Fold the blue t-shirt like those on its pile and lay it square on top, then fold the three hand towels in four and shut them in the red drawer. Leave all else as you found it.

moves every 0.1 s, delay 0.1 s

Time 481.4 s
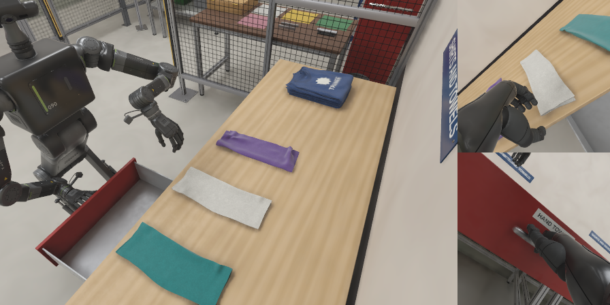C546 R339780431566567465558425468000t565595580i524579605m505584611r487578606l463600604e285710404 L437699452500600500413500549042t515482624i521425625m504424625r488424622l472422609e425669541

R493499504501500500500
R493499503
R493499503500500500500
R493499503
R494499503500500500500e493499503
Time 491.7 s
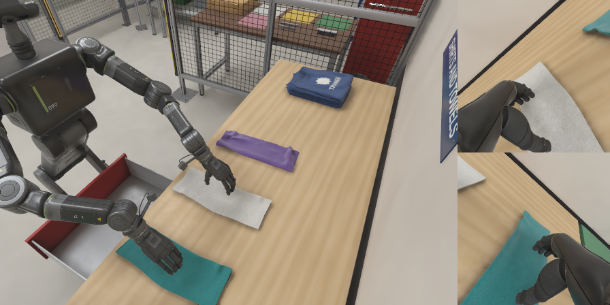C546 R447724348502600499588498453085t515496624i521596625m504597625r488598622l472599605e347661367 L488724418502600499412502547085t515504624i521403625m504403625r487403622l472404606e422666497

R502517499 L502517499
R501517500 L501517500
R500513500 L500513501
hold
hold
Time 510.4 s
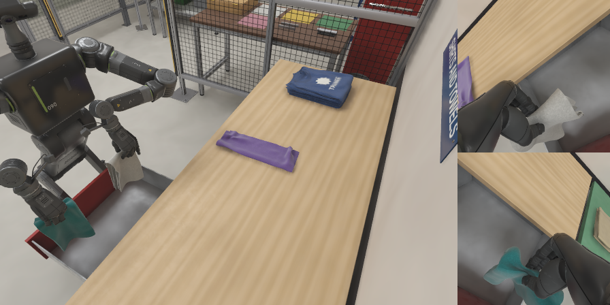C546 R350710379475596514584528455008t517523624i521545624m503547625r488548622l472549609e271640351 L387710449475596513415472545006t515476624i521455624m504455624r488453622l473412610e428664515

R478522513502500503500 L479522512501500503500
R479523513502500503500 L479523512501500503500
R480524512501500503500 L480524512502500503500e492514501
R482525510501500503500 L483525510
R485525509502500503500 L486526508501500503500
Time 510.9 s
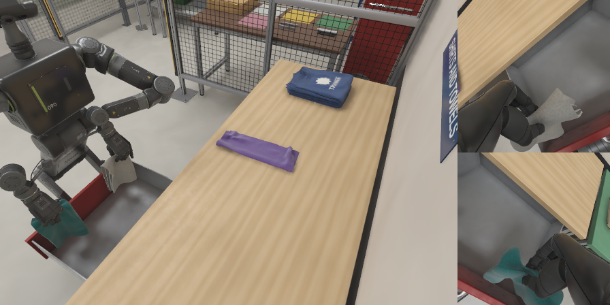C546 R338722386471594516583533455008t517523624i521545624m503547625r488548622l472549609e268640352 L376722455470594516417466544006t515476624i521455624m504455624r488453622l473412610e424673516

R490525506502500503500 L490526507501500503500
R494525505502500503500 L494525505501500503500
R500525501502500504500 L500525501502500503500
R506525498502500504500 L506525498502500504500e498504504
R511525495502500504500 L512525495502500504500e498504506
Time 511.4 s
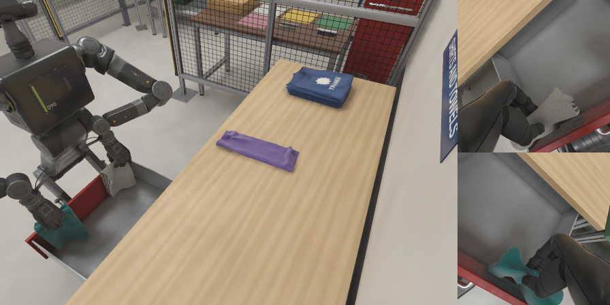C546 R333736388466592519581539457008t517523624i521545624m503547625r488548622l472549609e271646352 L371736458466592518419461543006t515476624i521455624m504456624r488453622l473412610e420680519

R515525493502500504500e521517497 L516525493502500504500e496506507
R517523492502500504500 L517524492502500504500e497504505
R517521492501500504500 L516522493501500504500
R516520492501500504500 L516520492501500504500
R516519492502500503500 L516519492501499503500
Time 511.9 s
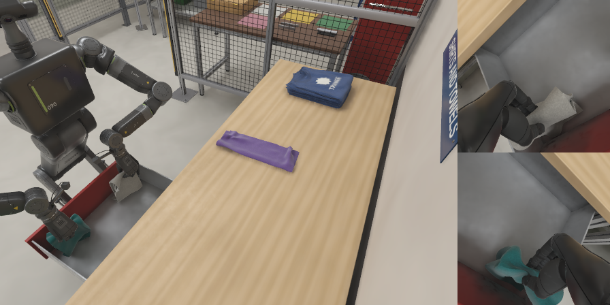C546 R340749385460589522579546458008t517523624i521545624m503547625r488548622l472549609e281655351 L378750454460589522422454542006t515477624i521456624m504456624r488453622l473412610e418682521

R516518492502500503500 L515518492501499503500
R516517492501500503500 L515517493501500503500
R516515492501500503500 L516516493501500503500
R516514492 L516515492501500502500
R516513493501501502500 L516513492501500502500
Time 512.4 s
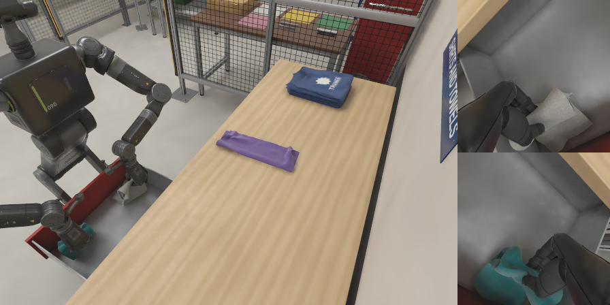C546 R348759380455586524576551460008t517523624i521545624m503547625r488548622l472549609e290663351 L386759450455586524424449540006t515477624i521456623m504456624r488453622l473412610e417683520

R514511494501501502500 L514511493501500502500
R509506496 L509506497
Le502498497
L500499501
hold
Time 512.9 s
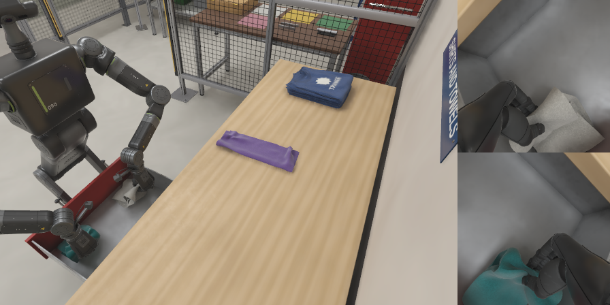C546 R354764377453585526575553460008t517523624i521545624m503547625r488548622l472549609e296666352 L391764447453584525426446540006t515477624i521456623m504456624r488453622l473412610e417683517

hold
hold
R500499500500500501500 L500500500
hold
hold
hold
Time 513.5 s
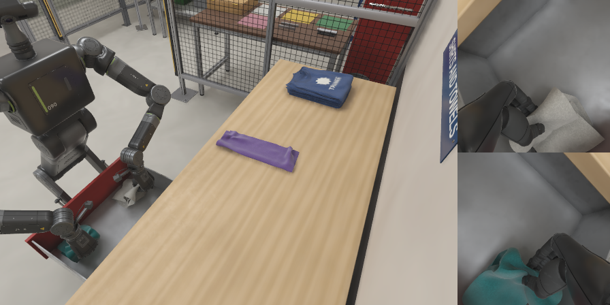C546 R354764377453585525574553460008t517523624i521545624m503547625r488548622l472549609e296666352 L391765447453585525425447540006t515477624i521456623m504456624r488453622l473412610e417683517

hold
R501500500 L501500500
R502502500 L503502500
R503503499 L504503499
R504503499 L504503499
R505502499501500501500 L504503499501500501500
R505502499 L504503499
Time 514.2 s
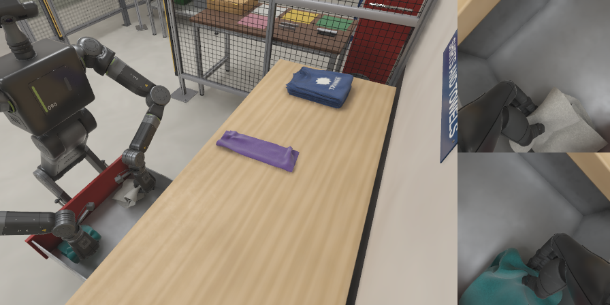C546 R355766376453584525574554460008t517523624i521545624m503547625r488548622l472549609e297667353 L393766446453584525426446540006t515477624i521456623m504456624r488453622l473412610e417684516

R504503499500500501500 L505503499
R503503499 L504502499
R504502499 L504503499
R504502499 L504503499500500501500
R504502499 L504503499
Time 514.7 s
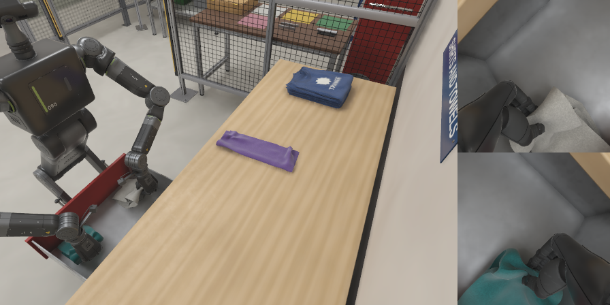C546 R358768375452584526574554460008t517523624i521545624m503547625r488548622l472549609e300669354 L395768445452584526426445539006t515477624i521456623m504456624r488453622l473412610e416684515

R504503499500500501500 L504502499
R504503498 L504502498
R504502499501500501500 L504503498
R504502499 L504503499500500501500
R504502499 L504503499
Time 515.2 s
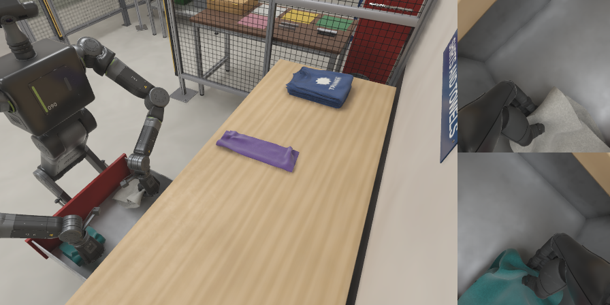C546 R360770374451583526573555461008t517523624i521545624m503547625r488548622l472549609e302670354 L397770444451583526426445539006t515477624i521456623m504456624r488453622l473412610e416684513

R504502498 L504502499
R504502498500500501500 L504502499
R504502499e508500501 L505503499
R504502499 L504503498
R505502498 L504502498
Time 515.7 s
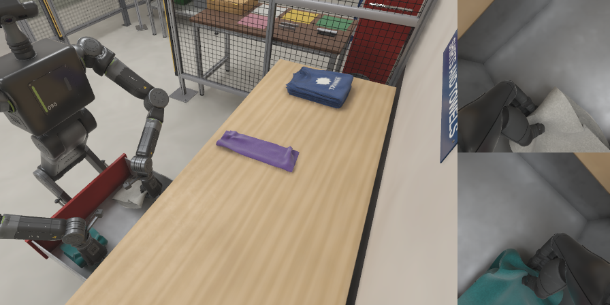C546 R362772373451583527573556461008t517523624i521545624m503547625r488548622l472549609e305671355 L400772443451583526427444539006t515477624i521456623m504456624r488453622l473412610e415685512

R504503499 L504502499501500501500
R504502499 L504502499
R504502499500500501500 L504502498
R504502498 L505502498
R504502499 L504502499
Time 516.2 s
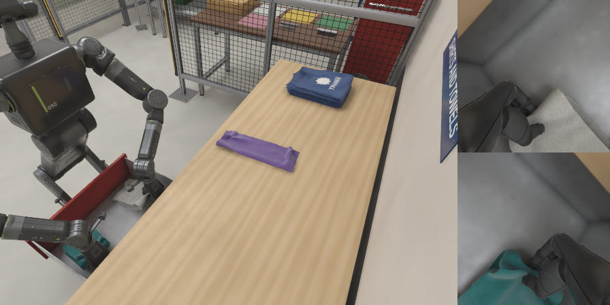C546 R364774372450583527573556461008t517523624i521545624m503547625r488548622l472549609e308672356 L402773441450582527427443539006t515477624i521456623m504456624r488453622l473412610e414685510

R504502499 L504502499
R504502499501500501500 L504503498
R504502498 L504502498500500501500
R504502498 L504502499
R505502499 L504502499
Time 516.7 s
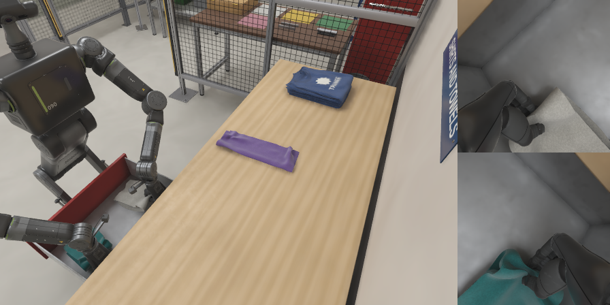C546 R367775371450582527572557461008t517523624i521545624m503547625r488548622l472549609e311674357 L404775440450582527428443539006t515477624i521456623m504456624r488453622l473412610e414685508

R505501499 L504502499
R504501498 L504502498
R504501498500500501500 L505502498
R503501499 L503501499
hold
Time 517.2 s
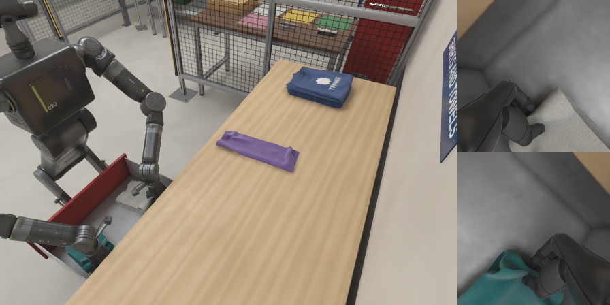C546 R369777369449582527572558461008t517523624i521545624m503547625r488548622l472549609e313675358 L407777439450582527428443539006t515477624i521456623m504456624r488453622l473412610e413686506

hold
hold
R499498501500500499500
R499498501499500498500t502538488i498489495m501497498r499508503l497507502 L500498501499500498500t504464488i498510495m500500499r499493502l500497499
R499497501498500497500t499505501i501522505m499526504r497529505l494528503 L500497501498500497500t501495502i501477506m499471506r497471505l500493497
R499497502498500497500t498473501i502549503m500551502r498549502l496546498 L500497501498500497500t500526502i503450504m499447504r497449502l500489495
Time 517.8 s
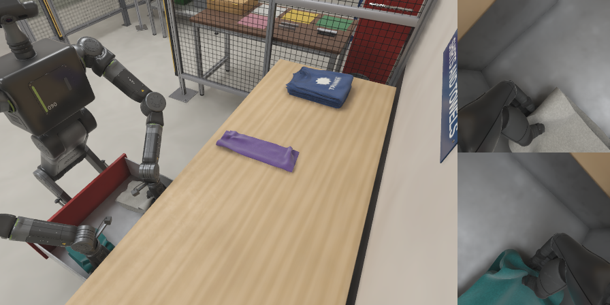C546 R369777369451583527573556461008t517524624i521546624m503548625r487549622l472550609e313675358 L407777439451583527427444539006t515476624i521455624m504455624r487452622l473411609e413686506

R500497502499500497500t498466499i499552500m501552498r500547497l502544492 L499498501499500497500t500538499i499449501m501446500r500451498
R500497501499500497500t499464497i498546494r500530496 L499498501499500497500t500538495i498458494r501472497e503497501
R499501501498500497500i498531492m502526496r501521496l504512494 L500502503499500497500t500518496i498469492m501474495r501483497
R499504501499500498500t500493498i498526491m502521496r502517495l503504498 L500505503499500498500t500505498i497476491m501479495r502486495l500493497
R499505500499500498500i498521492m502518497r503513495l502501500 L500505503499500499500i497481492m501482495r502492497
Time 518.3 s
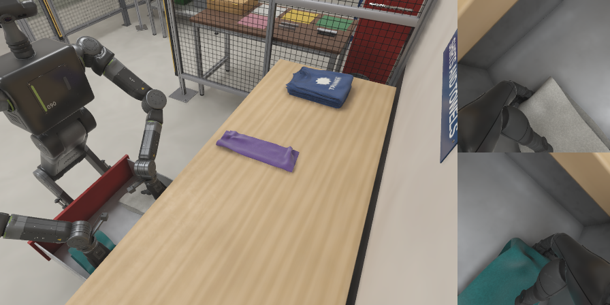C546 R369774369457587523577549459094t515489623i522598627m503599625r486602623l471602604e309674357 L407774438457587523423451541096t515512623i522401626m504401626r486399624l473404606e414684508

R498504501499500498500i498516492m502516497r501504498l501501500 L500504503499500499500r501497499l499493497
R498503502499500499500i499509495m502514498r500497501l500501499 L499503503499500498500m501487498r500502501l499495497
R499502502499500499500i501495502m501513498r499494502 L499502502499500498500i500498499
R499501502499499498500i502489506m501512499 L500502502499500498500i501507503m500490499
R499501502500499497500i501489506 L500501502499500498500i502509504m500493499
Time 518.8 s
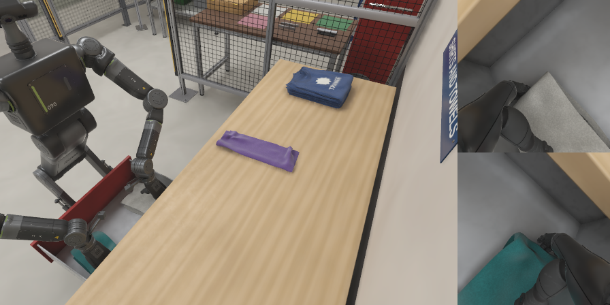C546 R370774369463591520580542456096t515488623i520617618m505609624r488609620l473602604e306673356 L407774438463591520420458543096t515512623i519385620m505390623r488393622l472396602e415685510

R499500501499500497500m500507499r500499501 L500501502499500497500m500495500l500501501
R500500501499500497500m500503500 L500500502498500497500m500498501l500500501
R500499501499500497500m499499501 L499499502498500497500i500499500m500501502
R499498501498500497500m500496501 L499498501498500497500m499505502
R499497501498500497500m499493501 L499498501498500497500m499508501
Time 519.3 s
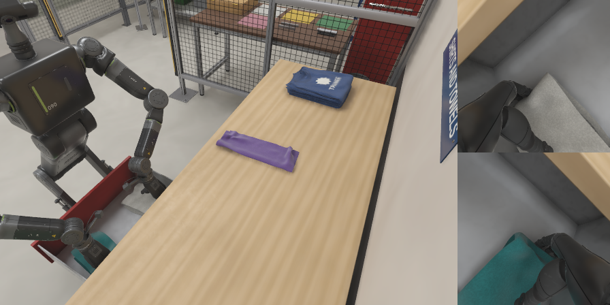C546 R370774369469594517583535456096t515488623i521607624m505616624r487607622l473601604e302673356 L407774439468593517418464544096t515512623i521396625m505384624r488393622l472397603e415685512

R500497501498500497500m500492501 L500498501498500497500m500507501
R500498502498500496500 L500498501498500496500
R499498502498500496500m500497501 L500498501498500496500m500502500
R499498501498500497500 L499498501498500497500
R500498501498500497500 L499498502498500497500
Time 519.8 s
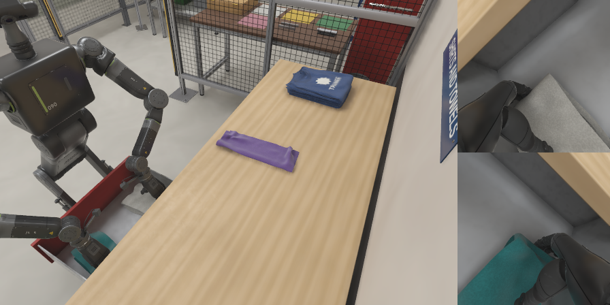C546 R370774369475596514585528455096t515488623i521607624m504607625r487607622l473601604e299674356 L407774438475596514416471545096t515512623i521394624m504393625r488393622l472397603e414686514

R500498501498500497500m500499500e497498499 L500498502498500497500
R499498500498500497500 L500499501498500497500
R500497500498500497500 L500499500499500497500
R500498502499500497500 L499499501499500497500
hold
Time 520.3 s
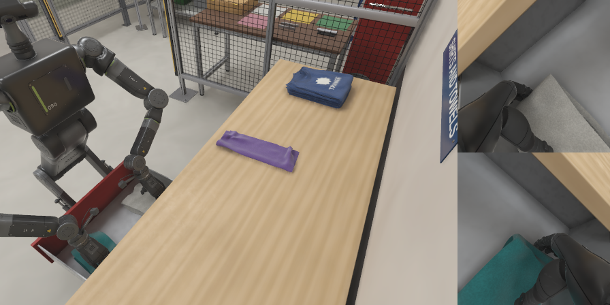C546 R370773369480598510586522454096t515488623i521606624m504606625r487607622l473601604e297673356 L407773439480597511414477546096t515512623i521394624m504394625r488393622l472397603e414687515

L500499501
hold
hold
hold
hold
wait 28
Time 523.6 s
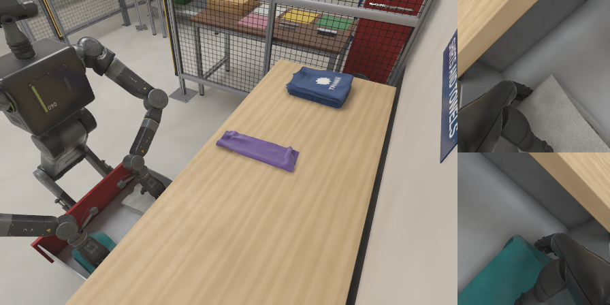C546 R370773369482598510586521454096t515488623i521606624m504606625r487607622l472603603e297674356 L407773439481598510414479546096t515512623i521394624m504394625r488393622l472397603e414687515

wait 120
R499488500499500499500 L500488501499500499500e505494501
R499477500498500498500 L500477500498500498500e509490504
R500471500498500498500 L500470501498500497500e510489505
R499469502499500498500 L499469502499500497500
R498466502499500497500 L497466503499500497500
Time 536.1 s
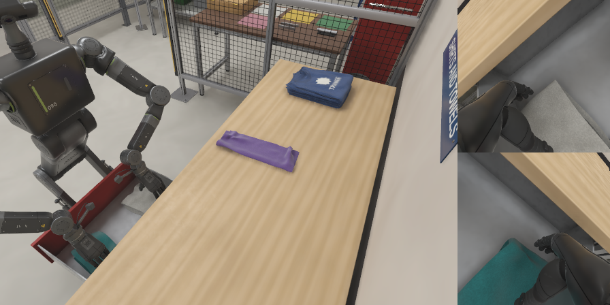C546 R370764369484598508587517453096t515488623i521606624m504606625r487607622l472603603e294670354 L407764438485598508413483546096t515512623i521394624m504394625r488393622l472397603e417684517

R496464503498500496500 L494464504499500498500
R493464504498500496500 L492463505499500498500e509488505
R492463506498500496500 L491463505499501498500e509487503
R492463506498500497500 L493464505499501497500e508488502
R491463506498500497500 L496465504499500498500e507489501
